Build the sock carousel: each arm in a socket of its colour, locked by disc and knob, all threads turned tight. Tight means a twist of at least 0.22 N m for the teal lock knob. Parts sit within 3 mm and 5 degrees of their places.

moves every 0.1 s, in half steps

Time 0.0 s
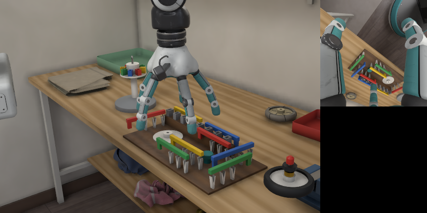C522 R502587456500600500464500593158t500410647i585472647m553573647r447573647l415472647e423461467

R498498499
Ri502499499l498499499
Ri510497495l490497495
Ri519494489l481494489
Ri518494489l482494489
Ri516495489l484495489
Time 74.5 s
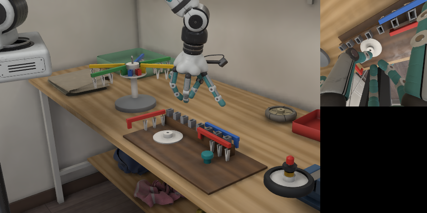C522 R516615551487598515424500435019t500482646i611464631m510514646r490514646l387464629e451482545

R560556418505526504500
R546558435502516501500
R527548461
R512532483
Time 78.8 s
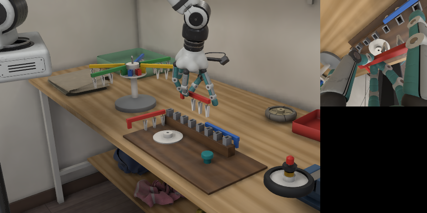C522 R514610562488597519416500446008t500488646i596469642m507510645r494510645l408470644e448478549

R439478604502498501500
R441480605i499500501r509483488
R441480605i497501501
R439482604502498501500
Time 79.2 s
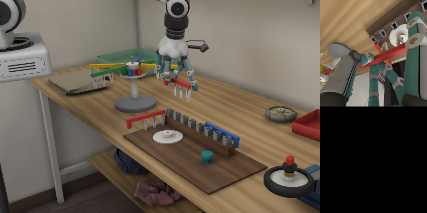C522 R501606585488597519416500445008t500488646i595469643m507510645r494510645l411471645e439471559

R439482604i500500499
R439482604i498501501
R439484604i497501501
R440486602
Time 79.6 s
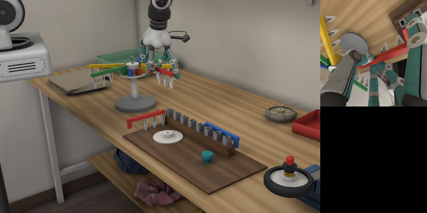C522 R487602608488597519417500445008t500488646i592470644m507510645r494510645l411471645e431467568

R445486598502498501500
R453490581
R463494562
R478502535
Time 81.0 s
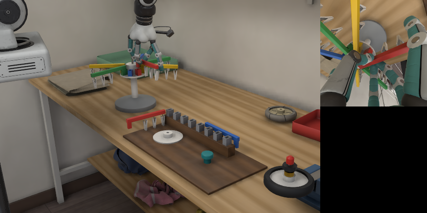C522 R476602629487597520417500444008t500488646i589471645m507510645r494510645l411471645e426467577

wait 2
R499500497
R499506497498498499500
R499508497
R498510499
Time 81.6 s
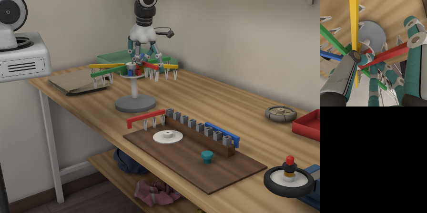C522 R476604629487597519418500443008t500488646i589471645m507510645r494510645l411471645e427468578

R499510497
R499510497
R499508497500500500500
R499508497
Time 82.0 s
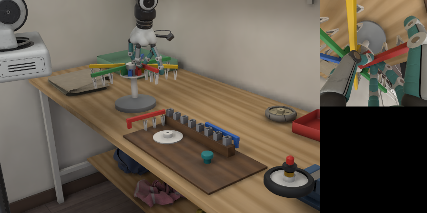C522 R476606629487597519418500443008t500488646i589471645m507510645r493510645l411471645e428469579

R499508497
R499510497m492482487r507482488
R499510497
R499510497
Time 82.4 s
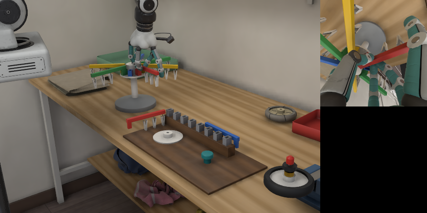C522 R476609629487597518418500443008t500488646i589471645m506510645r493510645l411471645e429470579

R499508497
hold
hold
hold
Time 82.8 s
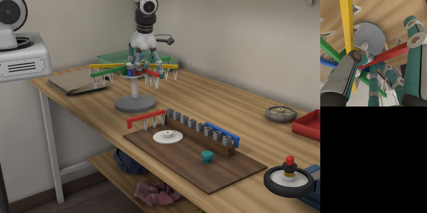C522 R476610629487597519418500443007t500488646i589471645m506510645r493509645l411471645e430471580

R499500497t500516490m494487492r505487493
Rt500505497m498496498r501496498
Rt500499500m500501500r499500500
hold
R499498497t500500499m501501500r499501500
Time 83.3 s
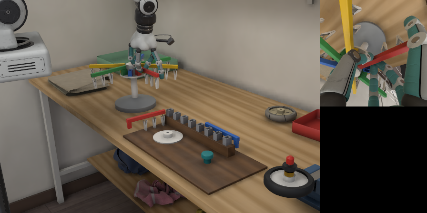C522 R476610629487597519418500443011t500486646i589471645m507511646r493511646l411471645e430471580

R499494497t500500499
R499482496t500498500i502499499m502502500r498502500l498499499
R503468490500498500500t500498500m502502499r498502499
R516456471500486500500t500498500
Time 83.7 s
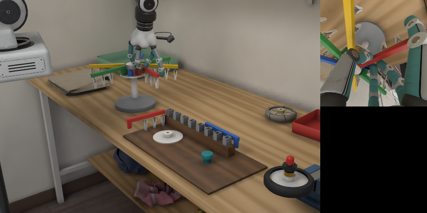C522 R476607628487597518418500443015t500484646i590471644m508513646r491512646l410471644e428469578

R529456450500472500500i508498496m501501500r499501500l492497496
R537472424500448500500i512496493m501501501r499501501l485495492
R535496404500428500500i513496492m501501501r499501501l486496491
R524514399500420500500t500499501i512496491m501501501r499501501l487496491
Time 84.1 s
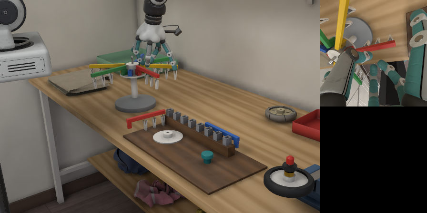C522 R484601613481597513444500417018t500483646i600467639m510514646r490514646l396466637e430468572

R509528400500418500500i510497493l492497493
R493536403500416500500i507498494l492497492
R481544403498416499500i505498496l496499497
R467554405498418499500i502499498l496499496
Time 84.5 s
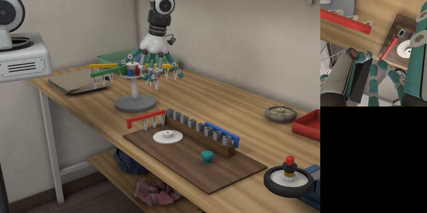C522 R483609591477597499504500400020t500482647i610465632m510515646r490514647l390464632e435470568

R456564408500424500500
R452568421500442500500i504499496
R455566439498462499500i503499497
R469554465498482499500
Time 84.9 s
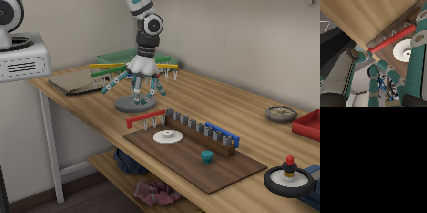C522 R474624574480597490547500411020t500482647i611464631m510515646r489514647l387463629e440473566

R486536485501494498500i503499497
R496518494
hold
R498498499
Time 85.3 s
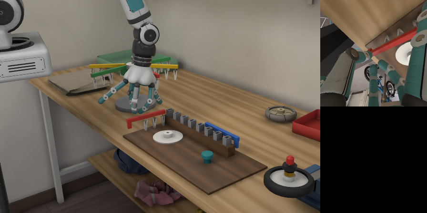C522 R472629572481598489549500413020t500482647i612464630m510515646r489514647l387463629e442476566

hold
hold
hold
R500508500499500502500
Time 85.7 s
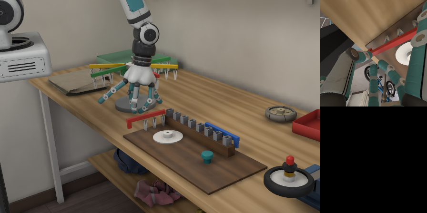C522 R472629573481597489549500413020t500482647i612464630m510515646r489514647l387463629e442476566

R500520500
R501526498
R499524497
R499520497
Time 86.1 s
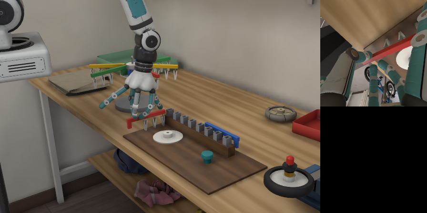C522 R472635573480597489549500413020t500482647i612464630m510515646r489514647l387463629e446480567

R498514499
R498506499
hold
R499500497
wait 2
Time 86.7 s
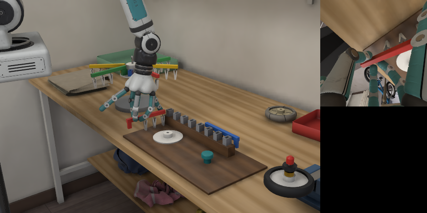C522 R472636573480597489549500413020t500482647i612464630m510515646r489514647l387463629e447481568

hold
Rt500504500i501500499m498497500r502497500
Rt500505500m498496500r503496500
R499500497t500505500m497496500r503496500
R499502497t500505500m497496500r503496500
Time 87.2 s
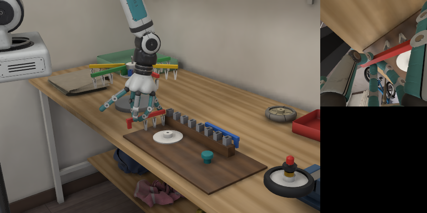C522 R472636573480597489549500413013t500486647i611464631m508512647r491512647l387463629e447481568

Rt500500499m498497500r501499500
R500502500t500510494i501500499m496493495r505493495l503501502
Rt500518488i498500502m492487490r510486489l505502505
Rt500525483i495501504m489483486r513482485l506502505
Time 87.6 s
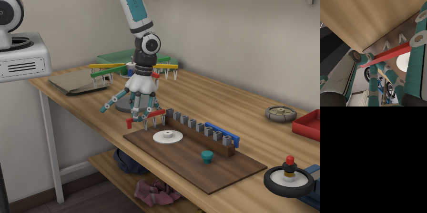C522 R472637573480597489549500413008t500487646i609465632m506510646r493510646l390464631e448482568

R499486497i493502505r511483487l506502505
R494470500t500523484i493502505l506502505
R481444507500496500500i494502505l506502505
R468420513500490500500i494502504m490483487l506502504
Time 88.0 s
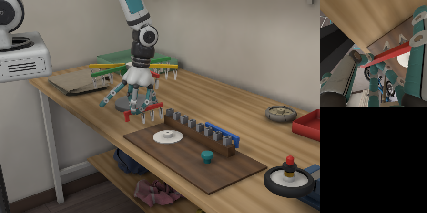C522 R470628574480597488551500414008t500488646i602467638m506510646r494510646l397467637e443477568

R452408524500484500500i494502504l506502504
R435406538500476500500i496501502l507502504
R427410550500468500500i496502503l507502504
R427416558499460502500i495502503l507502504
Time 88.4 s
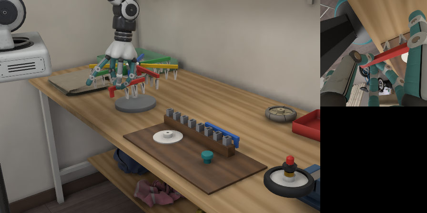C522 R456608583484597484567499426008t500488646i596469642m506510646r494510646l405469642e422462567

R428422567499454502500m491483487l507502504
R432428575501448503500i499500500r510482487
R439434585501444503500i499500500l504501502
R448440595501440503500
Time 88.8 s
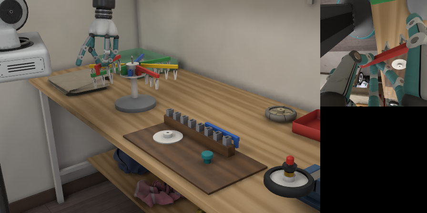C522 R442593601491597479591499458008t500488646i593470644m506510645r494510646l410471645e403455566

R464448606501436503500i497501501r509482487
R478454613499434502500
R495466618499432502500i497501501
R512478619501432503500
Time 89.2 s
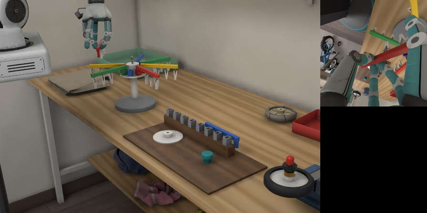C522 R439584626502597476600500508008t500488646i590471645m506510645r493510646l411471645e399456573

R530494617501438503500
R543508613502442501500
R555526604502450501500
R561544591502460501500
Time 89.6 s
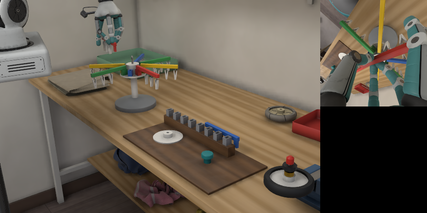C522 R449588650510597478588502547008t500488646i589471645m506510645r493510646l411471645e405464589

R554560566503474499500m492482487
R541568543503486499500
R521556519
R507536504
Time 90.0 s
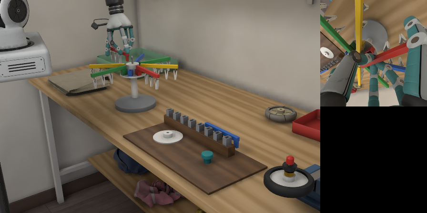C522 R457601659512597480583502556007t500488646i589471645m506510645r494510646l411471645e412474601

R501516496
R499504496
hold
hold
R499500497m492482488r508482487
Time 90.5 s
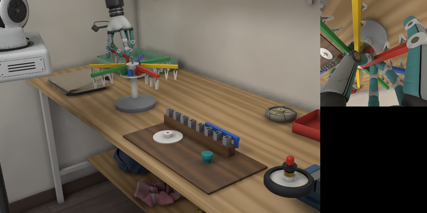C522 R457602659512597480583501555007t500488646i589471645m506510645r494510646l411471645e413475602

R498502499498498499500
R496506499
R498508499498500499500
R499508497
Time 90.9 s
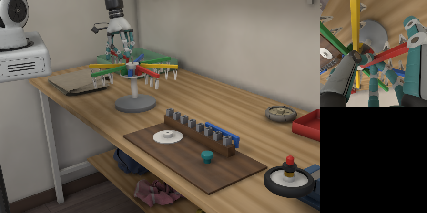C522 R457604659512597479583502556007t500488646i589471645m507510646r493510646l411471645e413477603

R499510496
R499510496
R499510497
R499508497
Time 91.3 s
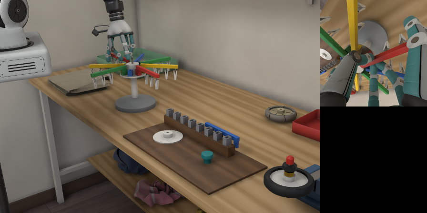C522 R456607659512597479583502556007t500488646i589471645m507510646r494510646l411471645e413478605

R499508497m493481487r507481487
R499508497
R499510497
R499508497
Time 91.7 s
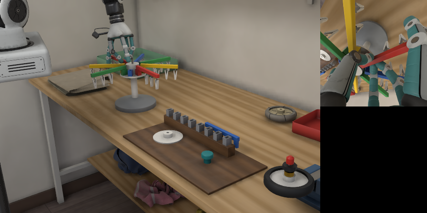C522 R456609659512597479583502556007t500488646i589471645m507510646r493509646l411471645e414479606

R499504497
hold
hold
Rt500517490m494487492r506487492
R499500497t500505497m499496498r501496498
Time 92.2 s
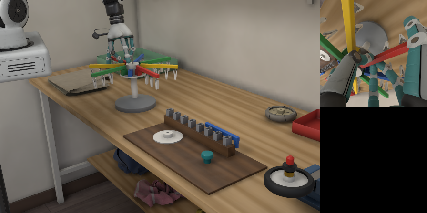C522 R457610659513597479583501556008t500488646i589471645m507510646r493510646l411471645e414479606

R499498497t500499500m501500500r499500500
Rm500501500r499500500
R499498496m501501500r499500500
R499494496t500500499r499501499
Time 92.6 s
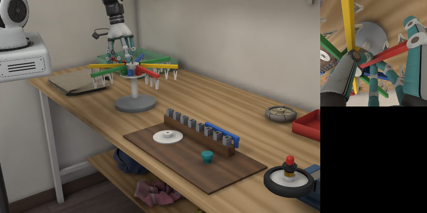C522 R457610659512597479583502556012t500485647i589471645m507511646r492511646l411471645e414479606

R499480496t500497499m502502499r498502499
R503466490m502502499r498502499
R514446475
R529432455502500501500i509497495m501501501r499502501l491497495
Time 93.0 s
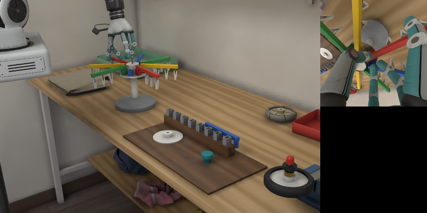C522 R458603657513597479583501556017t500483646i589471645m509513645r491513645l411471645e413475602

R549440427503500503500t500499501i516495491m501501501l485495491
R564458405505500504500m501501501r499501501l484495490
R572478393509500505500i512496492l486496490
R574492389509500505500i510497492l490497492
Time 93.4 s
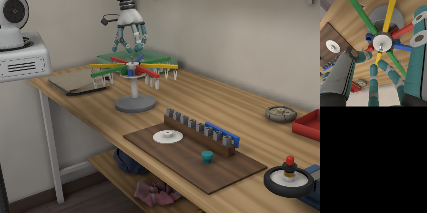C522 R471594638510598484583501556019t500482647i604466636m510514646r490514646l395466636e416467587

R575502390509500505500l493498494
R573508391510500507500i506498495l495498496
R574512389510500507500
R574516389511500506500
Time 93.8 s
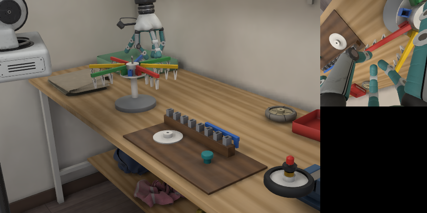C522 R487596615504600491583502556019t500482647i613463629m510514646r490514646l387463629e423465576

R573518391511500506500
R573520391511500506500
R573524391511500506500
R573526391509500505500
